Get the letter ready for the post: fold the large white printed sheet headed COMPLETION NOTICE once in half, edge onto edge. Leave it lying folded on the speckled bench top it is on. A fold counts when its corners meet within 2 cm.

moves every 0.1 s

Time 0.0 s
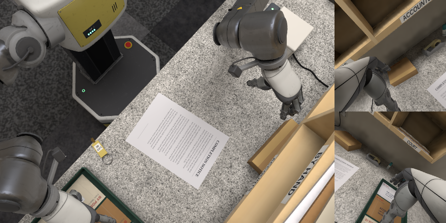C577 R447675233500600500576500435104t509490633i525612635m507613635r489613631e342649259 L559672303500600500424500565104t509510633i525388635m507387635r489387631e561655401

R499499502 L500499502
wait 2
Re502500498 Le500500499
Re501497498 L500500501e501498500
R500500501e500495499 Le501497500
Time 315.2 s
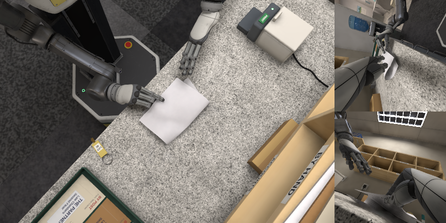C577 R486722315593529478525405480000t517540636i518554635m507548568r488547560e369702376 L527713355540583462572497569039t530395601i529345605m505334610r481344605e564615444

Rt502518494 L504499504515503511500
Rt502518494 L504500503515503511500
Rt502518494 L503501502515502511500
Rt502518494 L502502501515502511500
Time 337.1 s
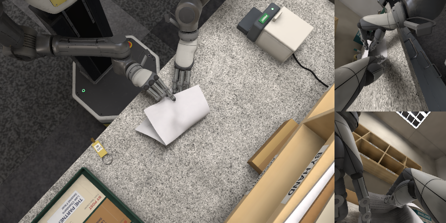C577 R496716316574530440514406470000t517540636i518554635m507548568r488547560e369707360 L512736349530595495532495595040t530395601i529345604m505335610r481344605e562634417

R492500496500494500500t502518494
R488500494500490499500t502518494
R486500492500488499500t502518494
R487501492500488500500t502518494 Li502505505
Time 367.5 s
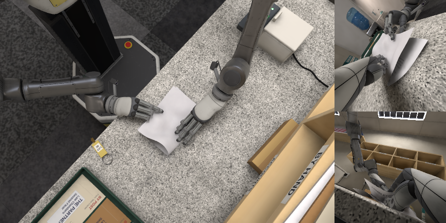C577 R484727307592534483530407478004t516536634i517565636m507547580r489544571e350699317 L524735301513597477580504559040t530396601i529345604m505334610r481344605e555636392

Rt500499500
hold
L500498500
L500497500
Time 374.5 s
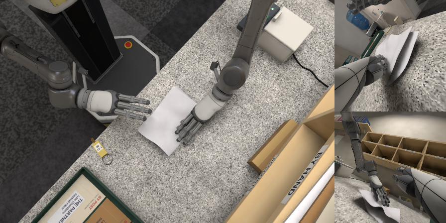C577 R468711306578563494560423476040t530604601i529655605m505666610r481656605e343696367 L524736301512597477580504560040t530396601i529345604m505334610r481344605e555637392

R501499479488489507500m500500499e494507449
R501500481488488508500e495505450
R501500482488488508500e496502449
R501500483488489508500
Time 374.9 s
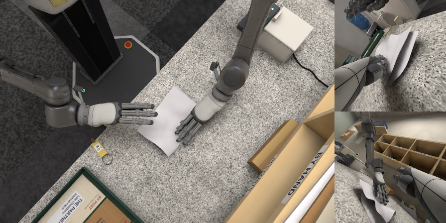C577 R468712298571570495570429500040t530604601i529655605m505666610r481656605e341698346 L524736301513597477580504559040t530396601i529345604m505334610r481344605e555636392

R502500484488489507500
R502501485488489507500
R502501487488489507500
R502501488488488508500
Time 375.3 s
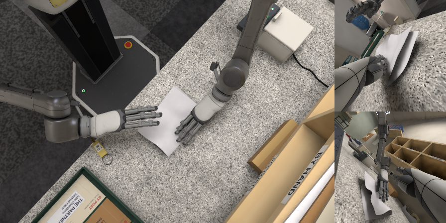C577 R469713292565575493575437521040t530604601i529655605m505666610r481656605e340696326 L524736301513597477580504559040t530396601i529345604m505334610r481344605e555636392

R502502488488488508500
R502503489489489508500
R502503491489489507500
R502503492488488507500
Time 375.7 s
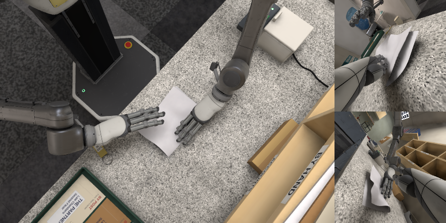C577 R470714286557581490575453546040t530604601i529655605m505666610r481656605e341691308 L524736301513597477580504559040t530396601i529345604m505334610r481344605e555636392

R503503493488488508500e511491466
R503503493488489508500e513492470
R503504494488489508500e513491471
R502505495489488508500e513489472
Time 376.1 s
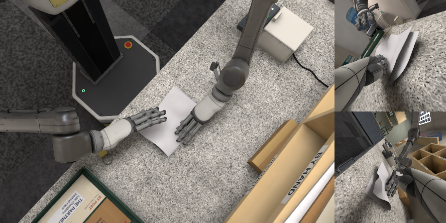C577 R471717283550585484570472566040t530604601i529655605m505666610r481656605e345687295 L524736301513597477580504560040t530396601i529345604m505334610r481344605e555636392

R502505496489488507500e514490474
R503505497488489507500e515491476
R503506498488489507500e516493478
R503507499489490507500
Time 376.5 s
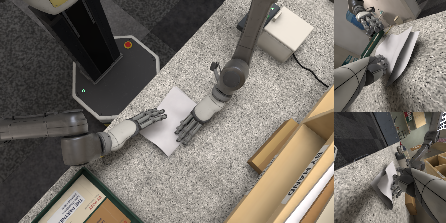C577 R472719281545587478561488578040t530604601i529655605m505666610r481656605e350683286 L524736301513597477580504559040t530396601i529345604m505334610r481344605e555636392

R503512500492492506500
R503520500496496503500
R502524501
R501522502500500500500
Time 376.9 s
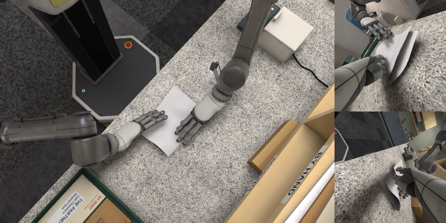C577 R473728280542587475555497583040t530604601i529655605m505666610r481656605e354684284 L524736301513597477580504559040t530396601i529345604m505334610r481344605e555636392

R500517502
R500514502
R500511501
R500507501
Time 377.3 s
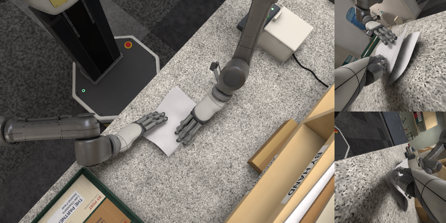C577 R473734280542587475555498583040t530605601i529655604m505666610r481656605e355685286 L524736301513597477580504560040t530396601i529345604m505334610r481344605e555636392

R500504501
hold
hold
hold
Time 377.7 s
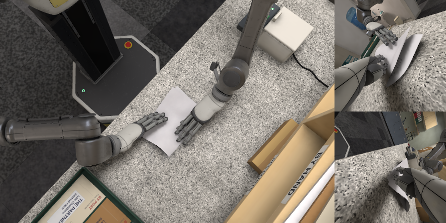C577 R473735280542587475555497583040t530605601i529655604m505666610r481656605e355686286 L524736301513597477580504559040t530396601i529345604m505334610r481344605e555636392

hold
hold
R499498501
hold
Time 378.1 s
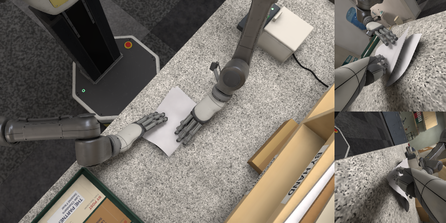C577 R473735280542587475555497583040t530605601i529655604m505666610r481656605e355686286 L524736301513597477580504559040t530396601i529345604m505334610r481344605e555636392

hold
hold
L500497501
L500495501
L500494501
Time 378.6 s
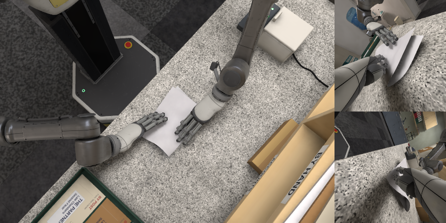C577 R473735280542587475556497583040t530605601i529655604m505666610r481656605e355686286 L524736301513597477580504559040t530396601i529345604m505334610r481344605e555636392

L500493502
L499492502
L499491501
L500489501
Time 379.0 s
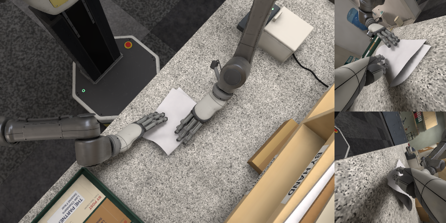C577 R473735280542587475556497583040t530605601i529655604m505666610r481656605e355686286 L524733301513597477580504560040t530396601i529345604m505334610r481344605e556633392

L501487502
L501485504
L502483505
L504484506
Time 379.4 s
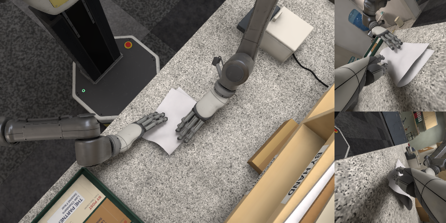C577 R473735280542587475555497583040t530605601i529655604m505666610r481656605e355686286 L525727302513596477580504560040t530396601i529345604m505334610r481344605e558627393

L504487508
L508489512
L511491517
R500499501 L515493523
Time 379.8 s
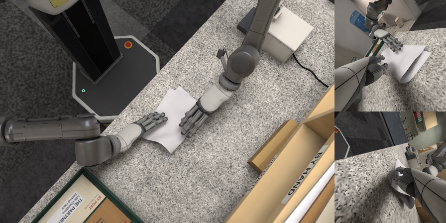C577 R473735280542587475555497583040t530605601i529655604m505666610r481656605e355686286 L528722306513597477580503560040t530396601i529345604m505334610r481344605e560623398

L516494525
L511496517
hold
hold
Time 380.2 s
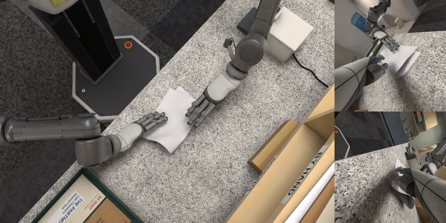C577 R473735280542587475556498583040t530605601i529655604m505666610r481656605e355686286 L533721313512596477580504559040t530396601i529345604m505334610r481344605e562622405

hold
hold
hold
L500508501
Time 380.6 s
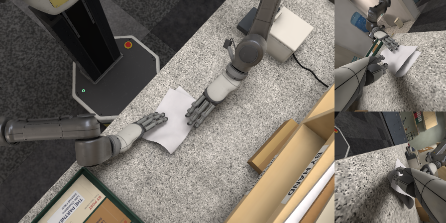C577 R473735280542587475556497583040t530605601i529655604m505666610r481656605e355686286 L533721313513597477580504559040t530396601i529345604m505334610r481344605e562621405

L501517500
L501518500
L500515501
L499512501
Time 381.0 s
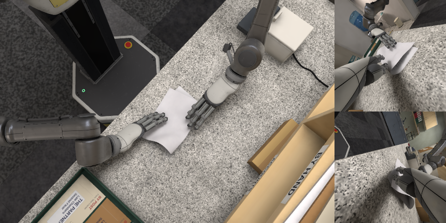C577 R473735280542587475556498583040t530605601i529655604m505666610r481656605e355686286 L533727312512597477580504559040t530396601i529345604m505334610r481344605e561628404

L500511501
L501509500
L500509501
L500508501
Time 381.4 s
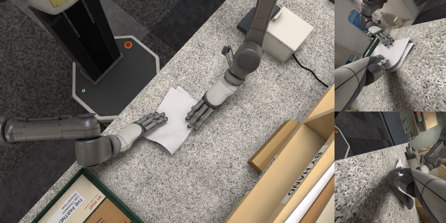C577 R473735280542587475556498583040t530605601i529655604m505666610r481656605e355686286 L533732312512597477580504560040t530396601i529345604m505334610r481344605e560632404

L499507501
L499506501
L500505501
L501503500
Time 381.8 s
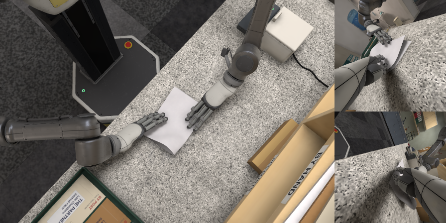C577 R473735280542587475556498583040t530605601i529655604m505666610r481656605e355686286 L533735312512597477580504559040t530396601i529345604m505334610r481344605e559635404

L500502500
hold
hold
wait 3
R499494500
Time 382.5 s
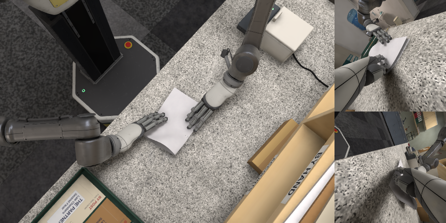C577 R473735280542587475555498583040t530605601i529655604m505666610r481656605e355686286 L533736312512597477580504559040t530396601i529345604m505334610r481344605e559635404

R499488500500499500500
R500484500
R501482499500498500500e504496493
R502479497501498501500e507493488
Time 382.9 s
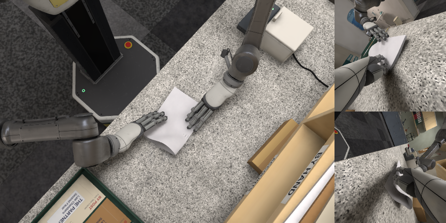C577 R473729280542587475554498584040t530605601i529655604m505666610r481656605e355684284 L533736312513597477580504559040t530396601i529345604m505334610r481344605e559635404

R505476493502497503500e512488480
R510475487503496504500
R517476481504495505500 L500499501
R523485478504495507500
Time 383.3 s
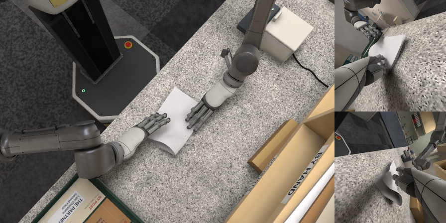C577 R477720274539590481550497587040t530605601i529655604m505666610r481656605e362678274 L533736312513597477580504560040t530396601i529345604m505334610r481344605e559635404

R527494478504495508500
R530499478504495507500
R531499478504495507500
R525501482504496507500
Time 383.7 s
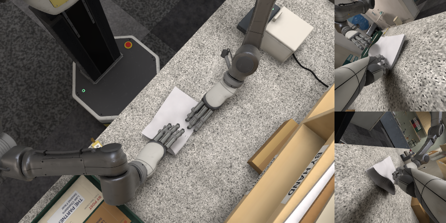C577 R489719265530595489543497590040t530605601i529655604m505666610r481656605e381673264 L534736312513597477580504559040t530396601i529345604m505334610r481344605e559635404

R518503488503497505500
R510511494501498503500
R505517497
R502519498
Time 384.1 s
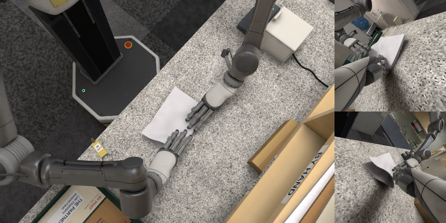C577 R495724261525597493540496592040t530605601i529655604m505666610r481656605e391672263 L534736312513597477580504559040t530396601i529345604m505334610r481344605e559635404

R502517500
R501514500
R500511500
R500510501
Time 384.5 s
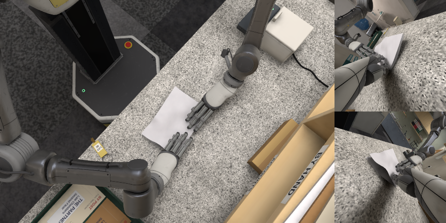C577 R495730261525597493540496591040t530605601i529655604m505666610r481656605e393674265 L534736312513597477580504560040t530396601i529345604m505334610r481344605e559635404

R500509501
R500508501
R499507501
R499506501
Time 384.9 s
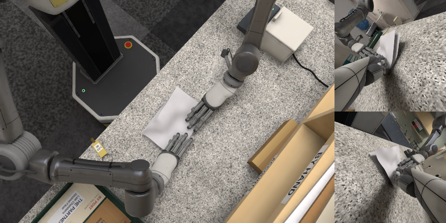C577 R496734261525596493540496591040t530605601i529655604m505666610r481656605e393675266 L533736312512597477580504559040t530396601i529345604m505334610r481344605e559635404

R499505501
R500504501
R500502501
hold
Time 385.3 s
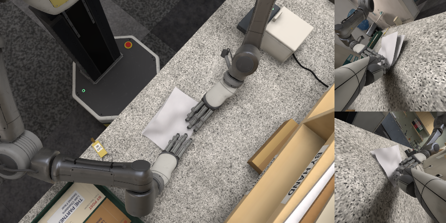C577 R496736261525596493540496591040t530605601i529655604m505666610r481656605e394676267 L533736312512597477580504559040t530396601i529345604m505334610r481344605e559635404

hold
hold
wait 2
R499500501 L499500501
R499501501 L499501501
